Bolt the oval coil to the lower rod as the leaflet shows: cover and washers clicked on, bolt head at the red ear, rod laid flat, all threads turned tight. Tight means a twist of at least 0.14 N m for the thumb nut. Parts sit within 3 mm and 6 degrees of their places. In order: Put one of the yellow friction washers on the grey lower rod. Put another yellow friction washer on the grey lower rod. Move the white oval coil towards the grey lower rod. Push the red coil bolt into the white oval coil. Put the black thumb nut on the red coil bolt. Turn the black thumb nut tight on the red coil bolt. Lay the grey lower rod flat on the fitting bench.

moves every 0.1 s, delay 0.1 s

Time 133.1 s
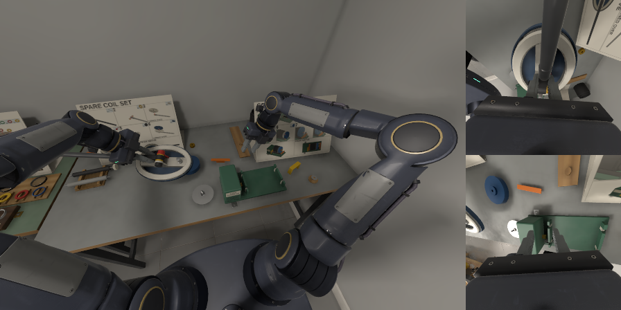C549 R513627361464593496590536524038e583559303 L418625344544586524498474597017e412544260

L485553474486490489500
L489547480489492492500
L493538488493495496500
L497528493
L499518497
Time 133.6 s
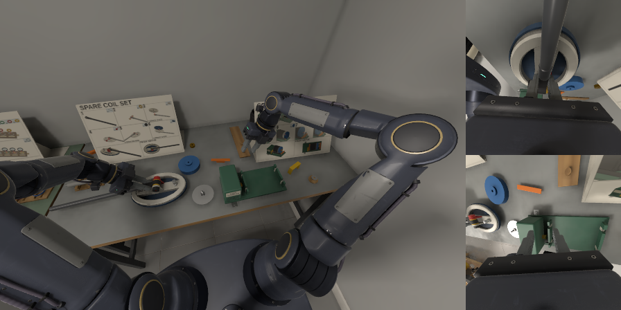C549 R513627361464593496590536524038e583559303 L411652331557581514477499597017e405552271

L500511498
L500505499
L501502499500500499525
hold
hold
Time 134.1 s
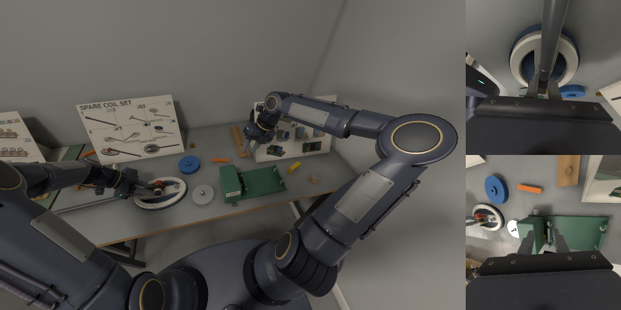C549 R513627361464593496590536524038e583559303 L410658331556582514477500597017e403554274

hold
hold
hold
L500499499500500499500
hold
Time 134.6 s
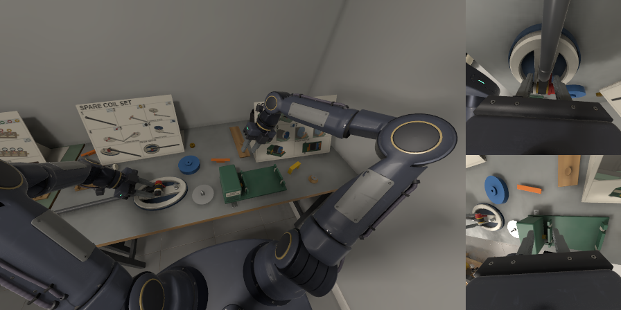C549 R513627361464593496590536524038e583559303 L410659331557581514477500597042e403555275

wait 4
L501500500
hold
L501499499
hold
hold
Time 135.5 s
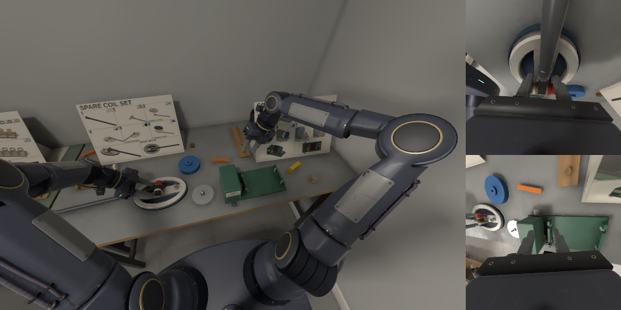C549 R513627361464593496590536524038e583559303 L410659331557581513477500597042e403555275

L489478497
L478457494
L479446494
L486447495
L493453497
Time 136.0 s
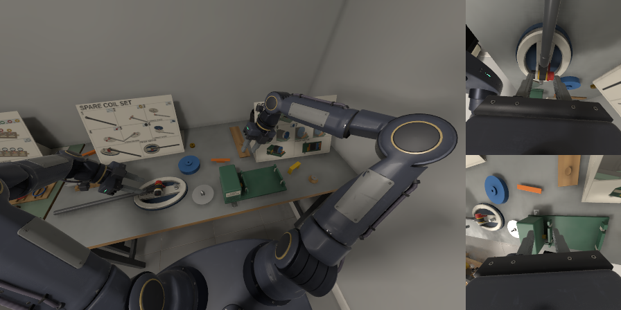C549 R513627361464593496590536524038e583559303 L404644330557581514477500597042e404551268

L497464498
L500480499
hold
hold
hold
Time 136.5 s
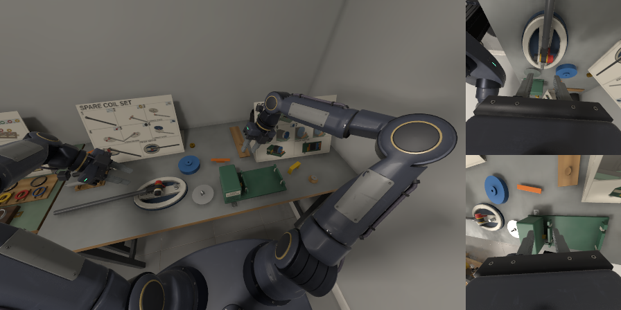C549 R513627361464593496590536524038e583559304 L402629329557581513477500597042e407547262

hold
hold
hold
hold
hold
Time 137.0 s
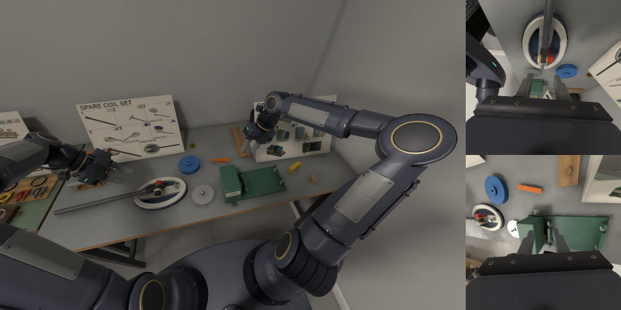C549 R513627361464593496590536524038e583559303 L402629329557581513477500597042e407547262

hold
hold
hold
hold
hold
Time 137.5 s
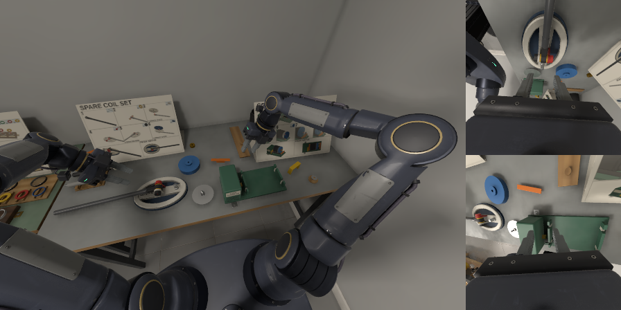C549 R513627361464593496590536524038e583559303 L402629329557581513477500597042e407547262

done
